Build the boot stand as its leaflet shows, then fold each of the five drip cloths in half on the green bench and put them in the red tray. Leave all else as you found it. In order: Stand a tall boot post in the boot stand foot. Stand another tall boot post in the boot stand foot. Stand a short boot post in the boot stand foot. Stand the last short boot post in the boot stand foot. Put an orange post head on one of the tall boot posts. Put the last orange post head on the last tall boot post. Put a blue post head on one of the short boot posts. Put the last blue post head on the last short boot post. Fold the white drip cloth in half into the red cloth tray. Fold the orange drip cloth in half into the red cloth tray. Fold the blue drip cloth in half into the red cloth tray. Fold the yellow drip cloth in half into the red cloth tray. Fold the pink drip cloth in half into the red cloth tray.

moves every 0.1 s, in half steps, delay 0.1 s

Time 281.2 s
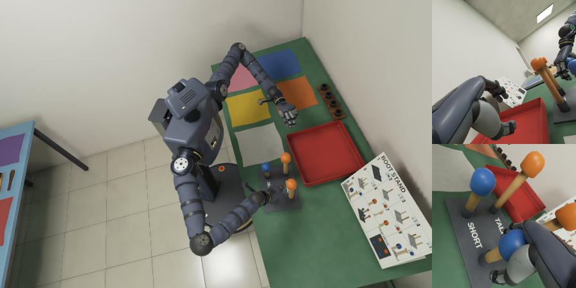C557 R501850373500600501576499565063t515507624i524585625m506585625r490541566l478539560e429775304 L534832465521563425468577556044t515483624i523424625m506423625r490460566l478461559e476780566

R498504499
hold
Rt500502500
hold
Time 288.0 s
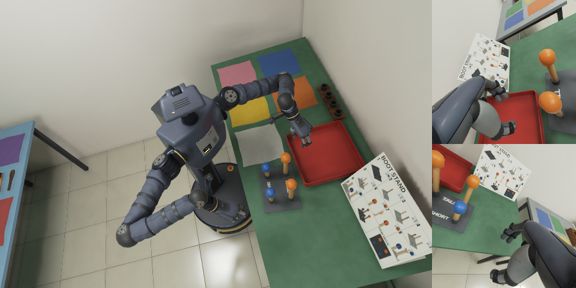C557 R457798339498600500598502481062t515508624i524585625m506585625r490541566l478539560e359758312 L538799421500600500439500580044t515483624i523424625m506423625r490460566l478461559e531791509

B456500500
B448500499
B441500499
B437500499
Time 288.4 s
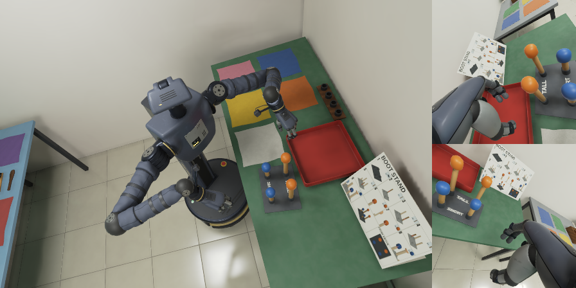C557 R441798352499600500598501481062t515508624i524585625m506585625r490541566l478539560e346758324 L522799434500600500440500580044t515483624i523424625m506423625r490460566l478461559e517791521

L497500501 B434500499
B432500499
B433500499
B437500499
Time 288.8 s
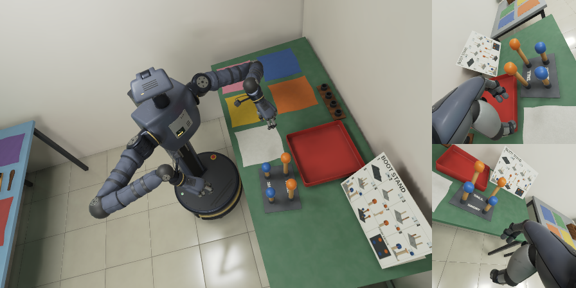C557 R418798371499600500598501481062t515508624i524585625m506585625r490541566l478539560e324758342 L500799452500600500440500580044t515483624i523424625m506423625r490460566l478461559e496791538

R502500501500498500500 B443500499
R503502499 B450500499
B459500500
B469500500
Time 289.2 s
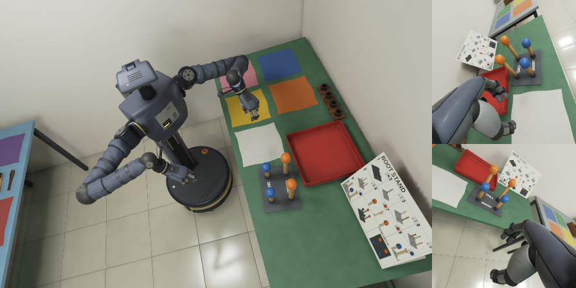C557 R400797386499600500598501481062t515508624i524585625m506585625r490541566l478539560e304758358 L482799467500600500440500580044t515483624i523424625m506423625r490460566l478461559e477791554

B480500500
B491500500
B498500505
B500500516
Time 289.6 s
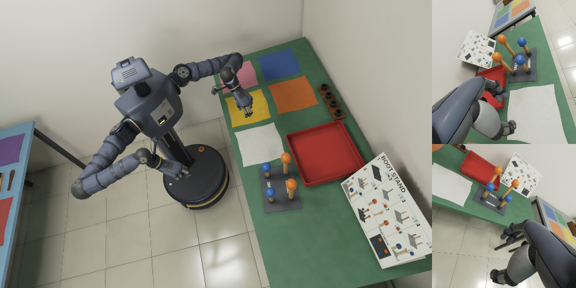C557 R394797391499600500598501481062t515508624i524585625m506585625r490541566l478539560e297758364 L476799472500600500440500580044t515483624i523424625m506423625r490460566l478461559e470791560

B500500529
R500498504 L500498506 B501500541
B501500551
R504500501 B500500560
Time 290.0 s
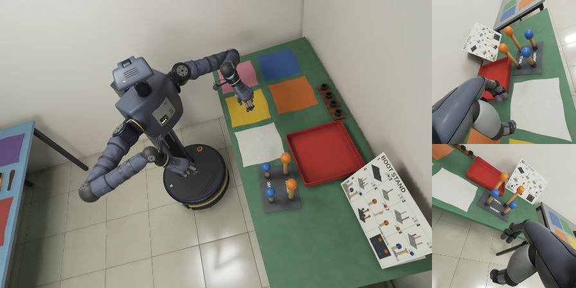C557 R402798394499600500599501489062t515508624i524585625m506585625r490541566l478539560e307758361 L478799481500600500434500575044t515483624i523424625m506423625r490460566l478461559e465791569

B500500567
L499500502 B500500573
B500500576
B500500578
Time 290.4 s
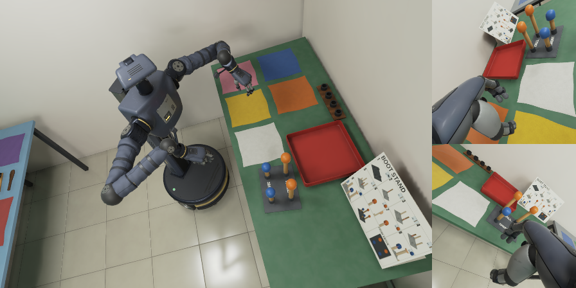C557 R424798409499600500599501511062t515508624i524585625m506585625r490541566l478539560e334758356 L478799511500600500419500559044t515483624i523424625m506423625r490460566l478461559e448791591

B500500578
B500500577
B500500572
B500500566
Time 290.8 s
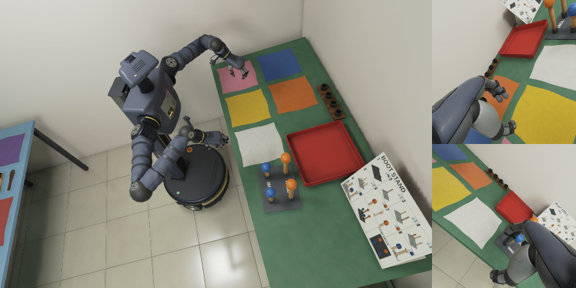C557 R442798429499600499594501533062t515508624i524585625m506585625r490541566l478539560e367758356 L471799541500600500408500539044t515483624i523424625m506423625r490460566l478461559e423791612

B500500558
B500500549
B500500538
B500500526
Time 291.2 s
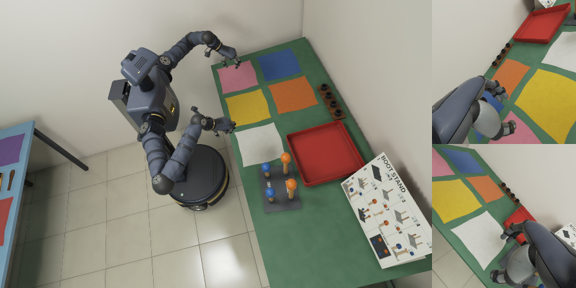C557 R451798445499600499587501548062t515508624i524585625m506585625r490541566l478539560e391758362 L462799560500600500403500523044t515483624i523424625m506423625r490460566l478461559e401791623

R499500497 L501500496 B500500514
hold
R500500496
R499500497
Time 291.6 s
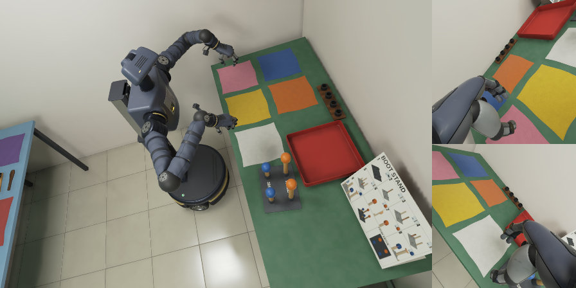C557 R453798449499600499586501552062t515508624i524585625m506585625r490541566l478539560e398758364 L460799564500600500402500519044t515483624i523424625m506423625r490460566l478461559e395791626

hold
hold
hold
R503508497500502500500t500508500i500492500m500492500 L500508489t500497500m500501500
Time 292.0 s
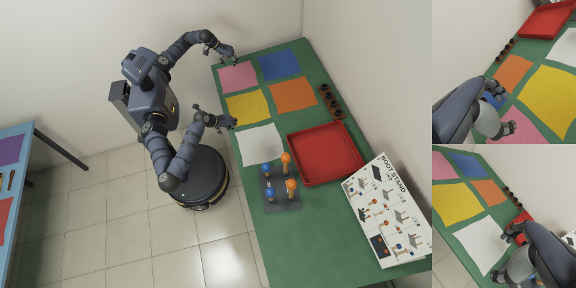C557 R453798449499600499586501552062t515508624i524585625m506585625r490541566l478539560e397758364 L460799564500600500402500520044t515483624i523424625m506423625r490460566l478461559e395791626

R507518494500504500500t501504500i500498500m500498500 L501516475t500491499i500503500m500504499r500500499l501499499
R510528491500506500500t501513499i499494500m500494499r500500498l501500498 L502524460t500497500i500501500m500502500r500500501l501500500
R515538489500508500500t500504500i500495500m500495500r500499500l501500500 L503532448t500491499i500505500m500505499r500499498l500499499
R518550486500510500500t500504500i500495500m500495500 L501542434t500504501i500500501m500500501r500500501l500500501
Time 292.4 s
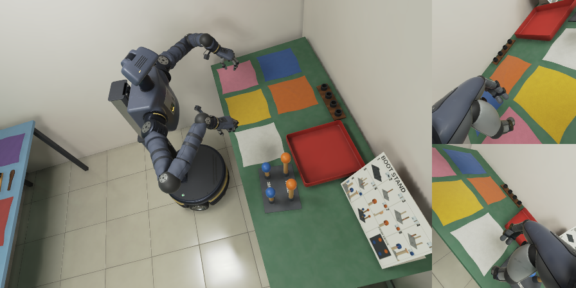C557 R454802447499600499587501549048t515517624i523580625m506580625r490541565l479539559e397759364 L460803558500600500402500520037t515478624i523426625m506426625r490460566l479461559e399794623

R521556484501512498500t500501500i500495500m500496500r500500501l500500501 L501550423500498500500i500499500
R523560483501512498500t500509499i500496499m500496499r500501499l500500499 L501554417
R523560483500512500500t500501500i500498500m500498500r500501500l499500500 L503554413t500502500
R523562483500512500500t500506499i500496499m500496499r500500499l500500499 L503554413
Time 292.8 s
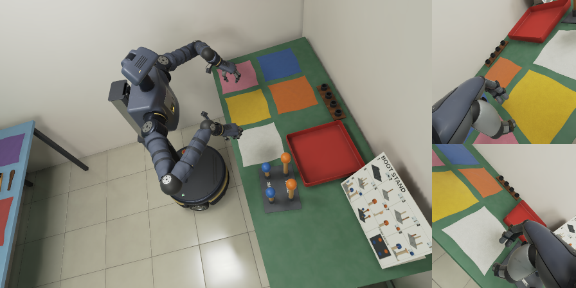C557 R459814444499600499591501541037t515522624i524574625m506574625r490540566l479539559e398763363 L460814541500600500402500519040t515481625i523426625m506426626r490460566l479461560e409801614

R523562483501512498500t500496501i500501501m500501501r500500501l500500501 L503554413e541548432
R523562483501514498500i500501500 L502554415e539534436
R523562483501514498500e513512505 L502556415500498500500e540514445
R522564482500512500500 L502554415e542498450
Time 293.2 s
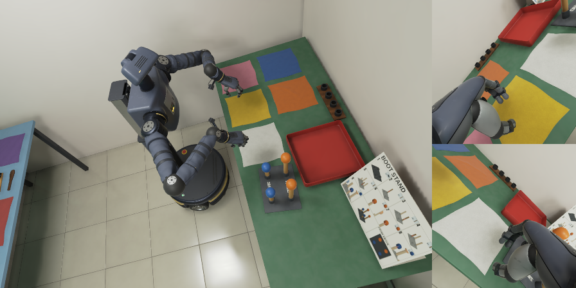C557 R463826441499600500594501533038t515521624i524574625m506574625r490540566l479539560e399767364 L461824525500600500402500519040t515481624i523425625m506426626r490460566l479461560e418810601

R523562483500512500500 L503554413e538502444
R521564484500512500500 L502554415e537502441
R518564486501510498500 L502556415e532506437
R516564487499510497500 L503560418498498499500e532500437
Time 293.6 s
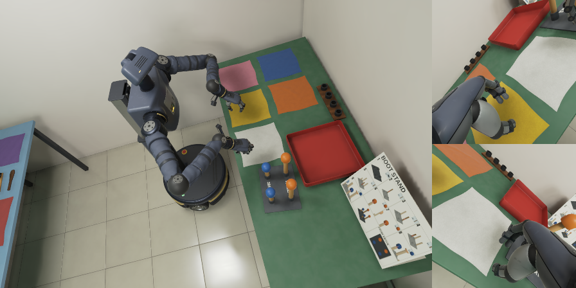C557 R469842437499600500597501524040t515519625i524574625m506575626r490541566l479539560e403770365 L462838505500600501402499518040t515481624i523425625m506426626r490460566l479461560e427810588

R512564490499508497500 L502564422e521508438
R508566495500506500500 L504570433e510520444
R506564496 L502576445e509512454
R503556497500502500500 L502572460e504508467
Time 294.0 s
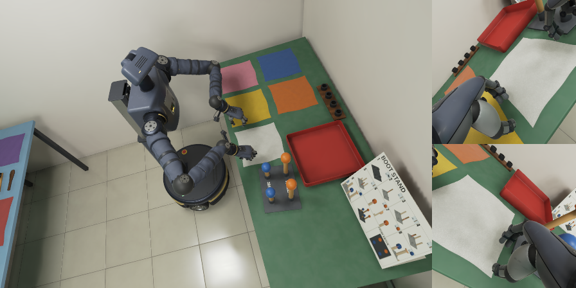C557 R471854435500600500598500519040t515519625i524574625m506575626r490541566l479539560e407775367 L463850490500600500401500517040t515481624i523425625m506426626r490460566l479461560e432812575

R503546499 L504560474e498512476
R499534502 L502548484e499506485
R500524500 L501534492e507492492
R500512500 L501518496e506492496
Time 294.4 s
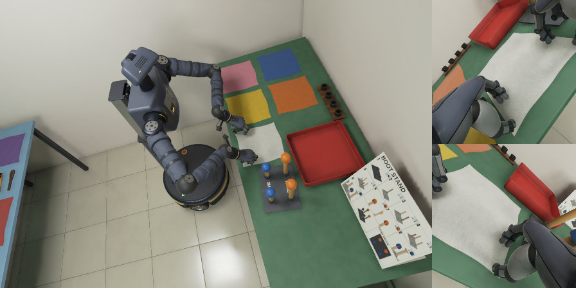C557 R472864435499600500598501518040t515519625i524574625m506575626r490541566l479539560e409780369 L463864483500600500401500517040t515481624i523425625m506426626r490460566l479461560e433814569

Le503498499
hold
hold
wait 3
R500504500 L498502499
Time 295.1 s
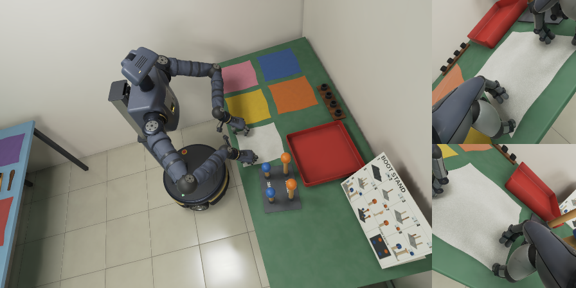C557 R472866435500600500598500518040t515519625i524574625m506575626r490541566l479539560e409780369 L463866483500600500401500517040t515481624i523425625m506426626r490460566l479461560e433813568

R500506500 L498504499
R499506502
R499506502 L500502500
R500508500 L500502500
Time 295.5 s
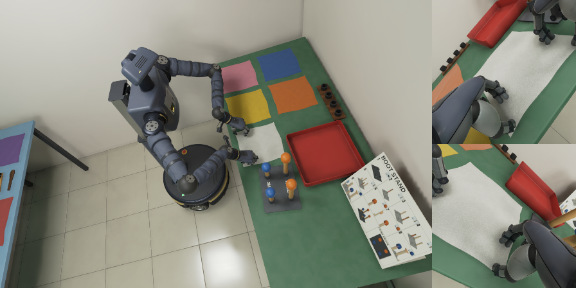C557 R472867435500600500598500518040t515519625i524574625m506574625r490541566l479539560e410781369 L463866483500600500401500517040t515481624i523425625m506426626r490460566l479461560e433813568

hold
L502504501
Rt500501499 L502504501
Rm501501500
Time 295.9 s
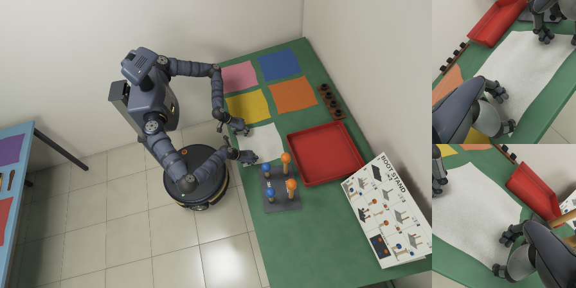C557 R472867435500600500598500518041t515518625i524574625m506574625r490541566l479539560e410781370 L463867483500600500401500517040t515481624i523425625m506426626r490460566l479461560e433813568

Lm500499500
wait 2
Rt501505500i500498500m500498500r500500499l500500499 L500504500m501499500
Rt501510499i500496499m500496499r500500497l501500497 L500506500
Ri500496500
Rt501508499r500500497
Rt501506499m500499500r500500497l501500497 Lm500499500
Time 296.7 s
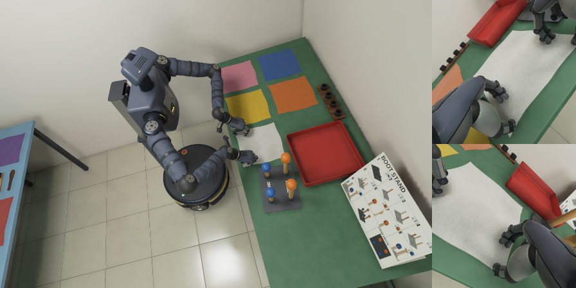C557 R472867435500600500598500518036t515520624i524572625m506571624r490541564l479539558e410781370 L463867483500600500401500517040t515480624i523425625m507426625r490460566l479461560e433813568

Rt500502500m500500501 Lt499501500
Rr500500497l500501498
R498506499t500499501r499501499
Rr499501501l500501501
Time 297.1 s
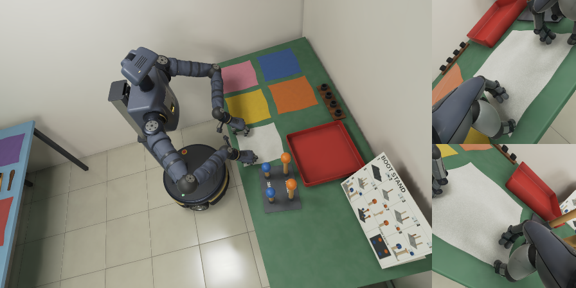C557 R472867435500600500598500518030t515525623i524570625m506570625r491540561l479540555e410781370 L463867483500600500401500517040t515481624i523425625m507426625r490460566l479461560e433813568

Rl500500502
Rm500499500r500500502 Lt499499500m500500501
Rt500507498i500495499m500496499 Lt500496500i500504500m500504500
Rt501517495i499490498m500491497r500500499l500500499
Rt503527491i498485497m499487496r500500497l500500498 L500504500t500495500m500505500
Ri498487497m499489497 Li500504500m500505500
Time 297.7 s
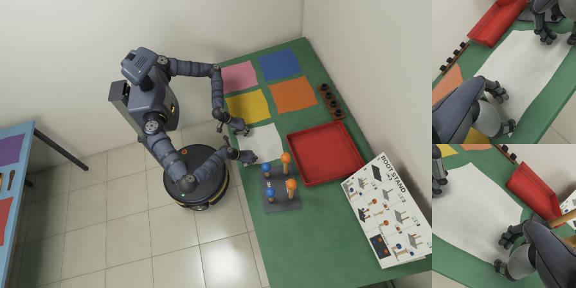C557 R472867435500600500598500518022t515530623i524568625m506566624r490541562l479540556e410781370 L463867483500600500401500517038t515480624i523428625m506427625r490460566l479461560e433813568

R498506499t502514495i499489497m499492498r500500497l501501498 L502504501t500495500m500505500
R498506499t500508497i499491497m500493498r500501497l501501498 Lt500499500i500504500m500505500
Rt500509497i499490497m500493498l501501498 L502502501i500504500m500505500
R498508499t500510496i499489497m500493498r500501498l500501498 Lm500505500
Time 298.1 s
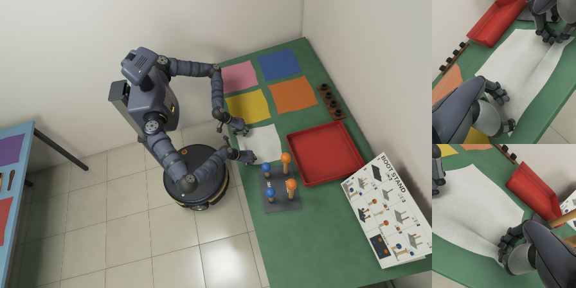C557 R472868435500600500598500518000t518547618i523560623m505557622r490541559l479541554e410781370 L463867483500600500401500517032t515479625i523432625m506433625r490460566l479461560e433813568

Rt500511496m500492498r500501498 L502504501i500504500m500505500
Rt500512495i499488496m500491497 Li500504500m500505500
Rr500501499l500500499 Lm500505500
R498508499t500513494i498487496m500491496 Li500504501m500506500
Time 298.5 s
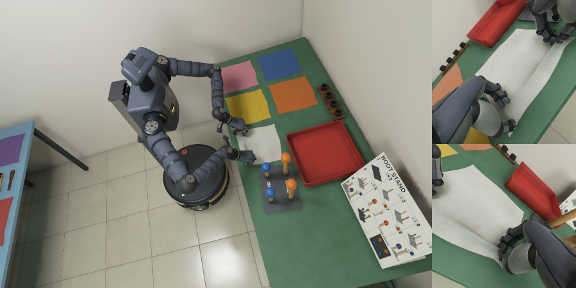C557 R472867435501600500598499518000t518547619i523559624m506556623r490542557l478542552e410781370 L463867483500600500401500517028t515480625i523436625m507437626r490460566l479461560e433813568

Li500504500m500506499
Li500505500m500502499
R496508499t500514494i498487495 Li500506500
Rm499491496 Li500505500
